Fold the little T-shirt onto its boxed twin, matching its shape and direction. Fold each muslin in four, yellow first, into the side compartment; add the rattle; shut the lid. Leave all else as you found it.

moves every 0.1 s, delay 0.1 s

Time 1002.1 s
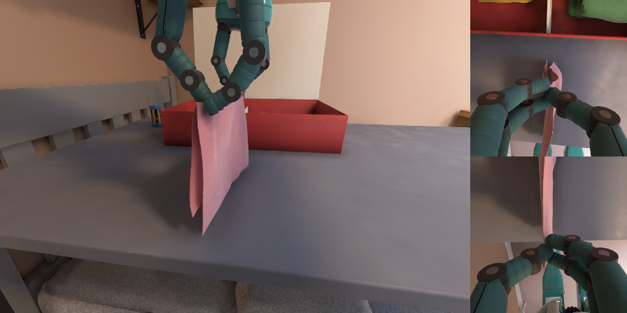C522 R494505300493600501599507485000t500496642i512505644m488505644e572451293 L501503348494600503599507485000t500504642i512493645m488495644e440460311 E508522

hold
hold
hold
hold
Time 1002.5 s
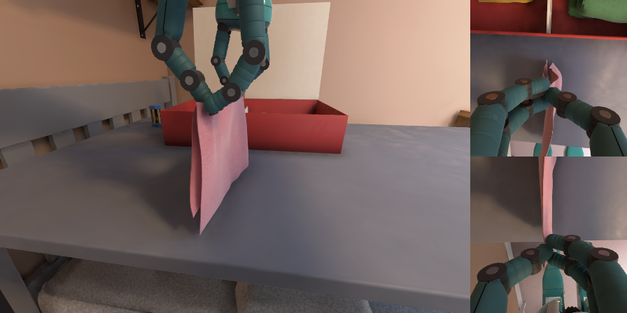C522 R494505300493600501599507485000t500496642i512505644m488505644e572451293 L501503348494600503599507485000t500504642i512493645m488495644e440460311 E508522

hold
hold
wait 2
R504502500500499502500 L503502499501500501500
R507504499501499503500 L506503498502500503500
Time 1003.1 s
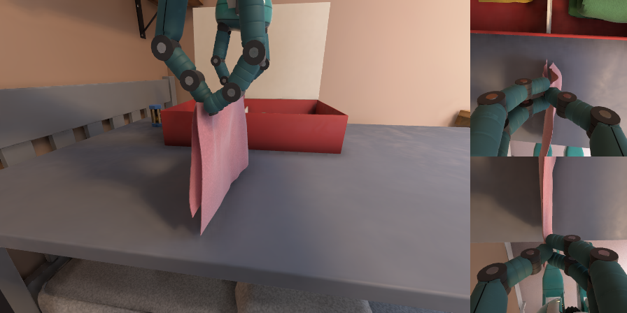C522 R494505300492600501599508485000t500496642i512505644m488505644e573451293 L501504348493600503599507485000t500504642i512493645m488495644e441460311 E508522

R510506498501500504500 L509504498503500503500
R510506498501500504500 L509505498503500503500
R511507499500500504500 L510506498502500504500
R511508499500500503500 L510507498502500504500
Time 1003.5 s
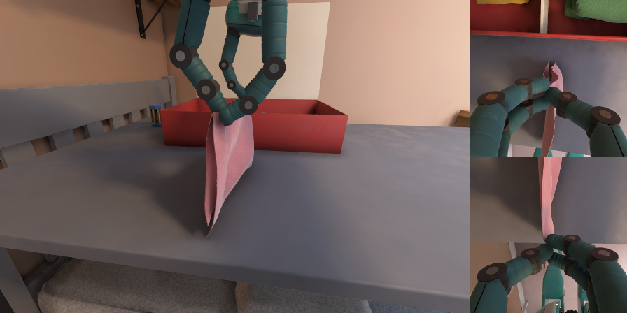C522 R499508300486599502598514486000t500496642i512505644m488505644e580454292 L505506347487599507598514486000t500504642i512493645m488495644e446460311 E508522

R512509499500500503500 L511509498502500503500
R512510498501500503500 L511510498502500502500
R512511498501500503500 L512510497502500503500
R512512498500500503500 L513512498502500503500
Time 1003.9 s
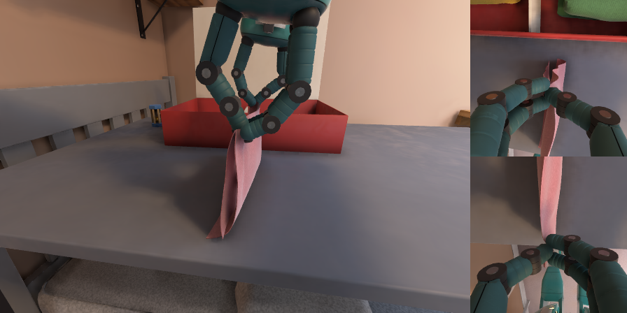C522 R504513299482598503597519486000t500496642i512505644m488505644e588458289 L510510346483598510597519486000t500504642i512493645m488495644e451461310 E508522

R512512499500500503500m500487494 L514513498502500503500
R513512499500500502500 L513513497
R513513498500500502500 L513513498501500502500
R513513498e516504492 L513514498501500502500i500513494
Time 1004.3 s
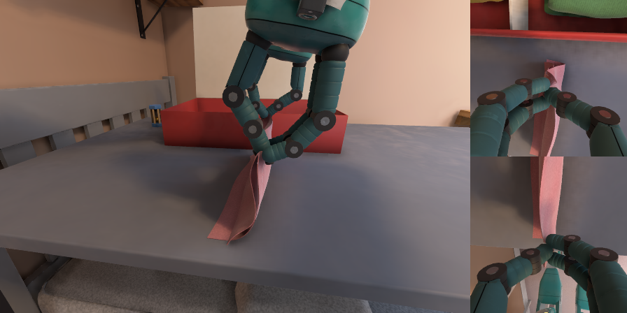C522 R509518298478598503597522486000t500496642i512505645m488505644e595462286 L516516346479597512597522487000t500504642i512493645m488495644e459463309 E508522

R513513498501500501500 L514514497m500512495
R513512498501500501500 L513513497501500501500
R513513498500500501500 L513513498
R514513498500500501500 L514513498501500501500
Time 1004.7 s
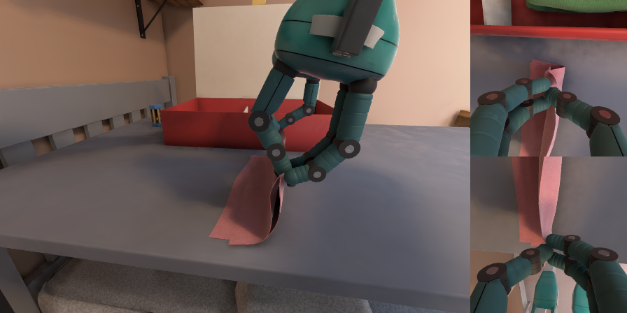C522 R514523297477597503596523486000t500496642i512505645m488505644e601464283 L521521345478597513596523487000t500504642i512494645m488495644e465466307 E508522

R514512498500500500500 L514512498500500500500t500484491i500513494m500512494
R513512498500500499500 L514512498500500499500
R513512498 L513512498499500498500
R513511498500500498500 L513511498
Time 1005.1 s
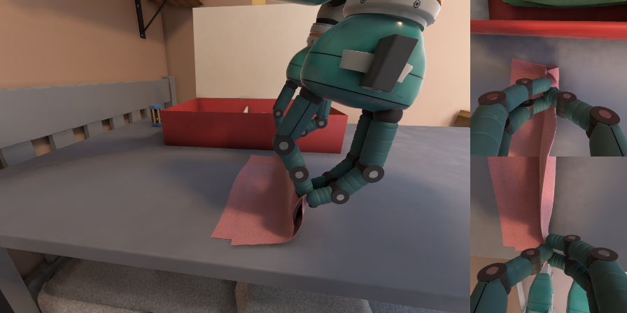C522 R520528296477597504596523486000t500496642i512505645m488505644e606467279 L527527344479597512597523487000t500504642i512494644m488495644e472469305 E508522

R513509498499500498500 L513509498499500498500
R511508498499500497500 L512507498499500497500m500513494
R510507499500500496500 L510507498498500496500
R510506499500500495500 L509506499498501496500
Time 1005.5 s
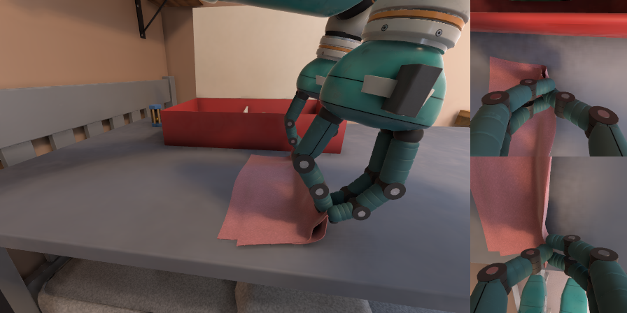C522 R526532296482598503597518486000t500496642i512505645m488505644e608468277 L532530343483598510598518487000t500502642i512499643m488495644e476471303 E508522

R509505499499500496500 L509505499498501496500t500485492i500509496
R508504499499500496500 L509504499498500496500
R507504499499500496500 L507504499498500496500
R506504499500500496500 L505504499498500497500t500485491m500514494
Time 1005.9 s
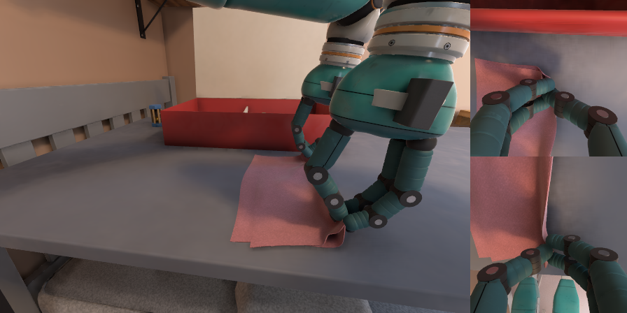C522 R529534295488599502598513486000t500496642i512505645m488505644e608467277 L536532343489599507598512486000t500502642i512498643m488495645e477472302 E508522

L503502499i500510495
hold
hold
R500500500
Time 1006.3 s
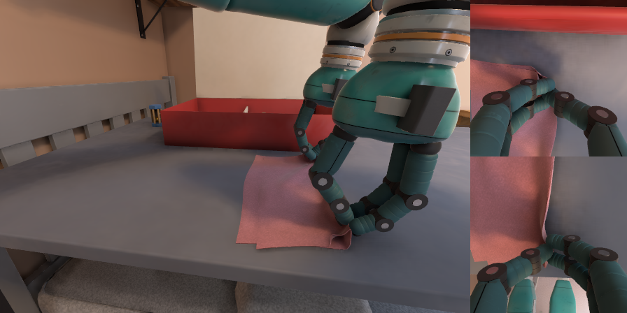C522 R530535295490599502598511486000t500496642i512505645m488505644e608467278 L537533342490599506598511486000t500502642i512499643m488495645e478472302 E508522

Lm500514493
Lt500484491
R501500500t500513493i500490495m500490495 L500499500500500499500
Rt500503499i500497499m500497499 L500498500
R501500500t500493503i500505502m500505502 L500498500499500499500m500515493
R501500500t500492503i500506502m500506502 L500497500499499498500
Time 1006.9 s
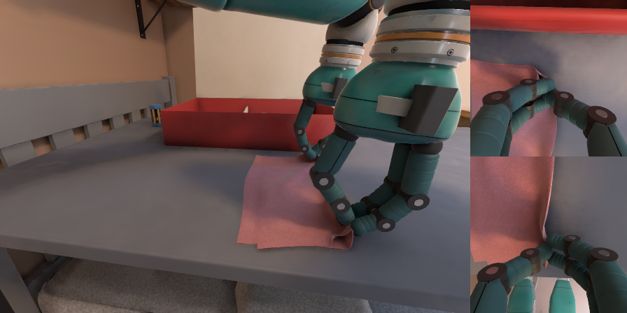C522 R530535295490599502598511486000t500494643i512506645m488506645e609467277 L537532342491599506598510486000t500502643i512499644m488495645e477472302 E508522

R501500500t500488503i500510502m500509502 L500496500t500489493i500507497m500511495
R501500500t500495501i500504501m500504501 L499496500499499498500t500502499i500496501m500500499
Rt500495500i500505500m500505500 L500496500499499498500t500514502i500486502m500489501
R501501499t500499500i500501500m500502500 L500496501500499498500t500517503i500484503m500486502
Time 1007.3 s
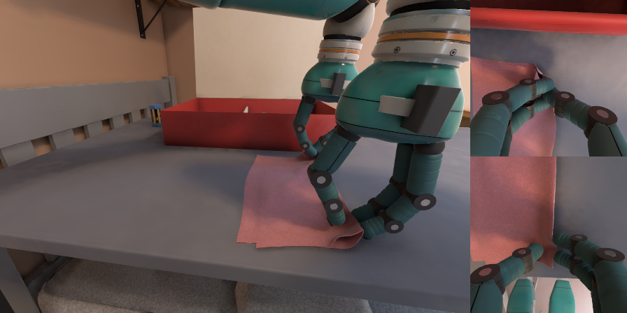C522 R531535295490599502598511486011t500485646i512513647m488513647e609467277 L537530342494600505599507487000t500505642i512495644m488493645e475472303 E508522

R501501499t500496500i500505500m500505500 L500497500500499498500t500518503m500486501
R502500500 L499497500t500508502m500493501
R504498500499501500500t500497500 L498496499499497498500m500498500
R507497499499502499500 L497492498499493497500t500499500i500499500
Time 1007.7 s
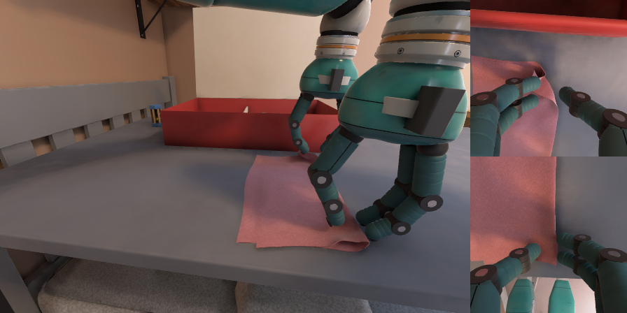C522 R532534295490599501598510485019t500481646i512518647m488518647e610467276 L536528342497600504600503491021t500520646i512482647m488481647e473471304 E508522

R508496498499503498500 L496491498500491497500m500501500
R507494498500504498500 L495491498500490497500
R506493499500506498500 L494493497499489497500
R504493500499508498500 L493494496499489498500
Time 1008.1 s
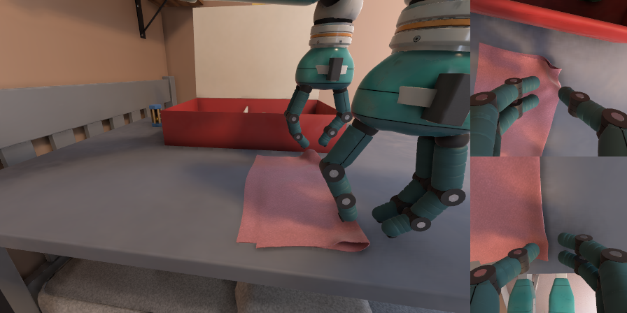C522 R535532294493600501597507477020t500481646i512518647m488518647e611465275 L534525341501600503600499506020t500519646i512482647m488482646e467471307 E508522

R503492500499510498500 L492495496499488498500
R502491501499512498500 L492495495499488498500
R502490502499513498500e497490502 L491495495498487498500
R501489503499513498500 L490495495498487498500
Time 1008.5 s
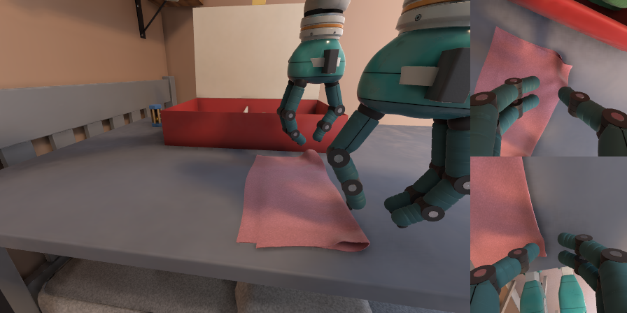C522 R536528294495600501592505462020t500481646i512518647m488518647e611462276 L531523339503600502597497523020t500519646i512482647m488482646e461471309 E508522

R502489503499514498500 L489495495498487499500
R502490503499515497500 L489496494499486499500
R502493504499515498500 L489498494499486498500
R500495504499515498500t500499500i500501500m500501500 L488499494498486498500t500501500i500499500m500499500
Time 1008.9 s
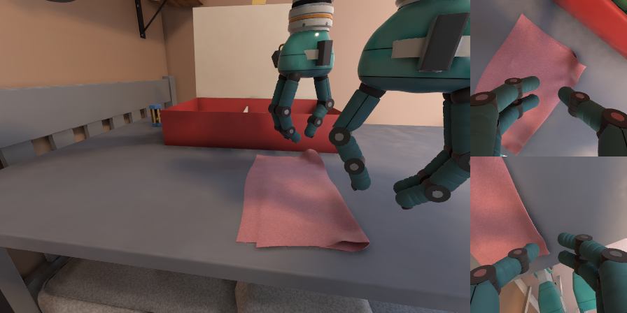C522 R537525297498600500582502443020t500481646i512518647m488518647e610460277 L526522337505600502591495542020t500519646i512482647m488482646e454473311 E508522

R501498505499515499500 L489499494498487499500
R500500506499515500500 L489500494499487499500i500498500m500498500
R500500507500515501500t500498500i500502500m500502500 L489500495499487499500t500502500i500498500m500498500
R499500508500515502500i500501500m500501500 L489500495498487500500
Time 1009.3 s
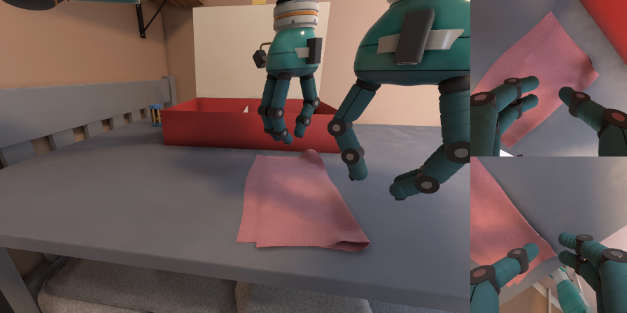C522 R537524299499600500567500426022t500480646i512519647m488519647e609460278 L521522335507600501580494559023t500521646i512480647m488480647e447474311 E508522

R499500509500515502500t500497500i500503500m500503500 L489501494498487500500t500503500i500497500m500498500
R498500509499515501500t500499500i500501500m500501500 L489501494499487499500t500501500i500498500
R497500510499516501500t500497500i500503500m500503500 L489501495499488499500t500503500i500497500m500497500
R497500511500516501500t500499500i500501500m500501500 L489501495498488499500t500501500i500499500m500498500
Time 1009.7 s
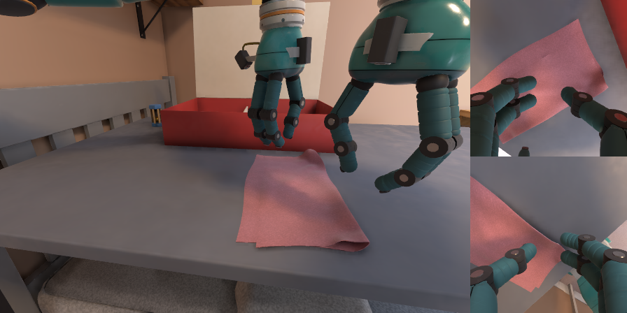C522 R536524304496600499545501411028t500477646i512522647m488522647e608461278 L516522332508600501566494575029t500524646i512477647m488478647e441475312 E508522

R497500511500515501500t500496500i500504500m500504500 L489501494498488500500t500503500i500497500m500497500
R497500511500514501500e496498503 L490501494499488500500
R497500512500514501500t500498500e496497503 L491502494499488499500
R496500512500514502500 L491502494499488499500
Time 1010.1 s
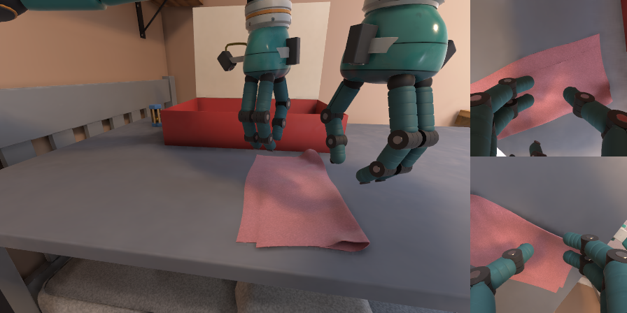C522 R535524308495600500528502404034t500474646i512525647m488525647e607461280 L512523330509600500553495585033t500526646i512475647m488476647e436477311 E508522

R496500511500514502500 L491501494499489500500
R497500510500514501500 L492501494499489500500
R497502510499513501500 L493503493498489500500
R497503511499512501500 L494504493498488500500e492500499
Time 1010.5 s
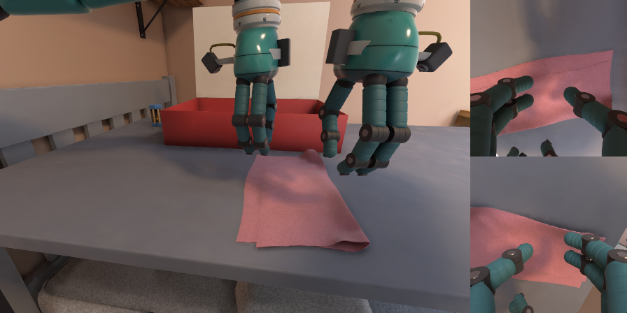C522 R533525313493600501508501400034t500474646i512525647m488525647e605461281 L509523327509600500538496593033t500526646i512475647m488475647e431478311 E508522

R496505511499511501500 L494505493498489500500
R496507511500511501500 L494506494498489500500
R496508510500511501500 L495507494498489500500
R496507510499510501500 L496506494498490500500
